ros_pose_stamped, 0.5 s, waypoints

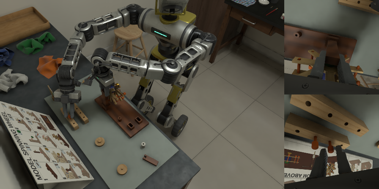R 668 -139 72, 43 26 -87, -52 85 0, 20. L 499 -52 145, 3 0 -100, -23 -97 -1, 25. Base. Camera 944 473 938, -52 -36 -77, -59 81 2
right_pose: {position: {x: 0.6680, y: -0.1386, z: 0.0717}, orientation: {x: -0.263, y: 0.929, z: 0.069, w: 0.251}}
right_gripper: {position: 0.0197}
left_pose: {position: {x: 0.4991, y: -0.0521, z: 0.1446}, orientation: {x: -0.993, y: 0.114, z: -0.013, w: 0.002}}
left_gripper: {position: 0.0249}
base: {forward: 0.0000, left: 0.0000, turn_left: 0.000}

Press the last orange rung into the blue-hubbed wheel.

right_pose: {position: {x: 0.6682, y: -0.1391, z: 0.0706}, orientation: {x: -0.263, y: 0.929, z: 0.068, w: 0.251}}
right_gripper: {position: 0.0000}
left_pose: {position: {x: 0.4972, y: -0.0530, z: 0.1426}, orientation: {x: -0.993, y: 0.117, z: -0.008, w: 0.001}}
left_gripper: {position: 0.0001}
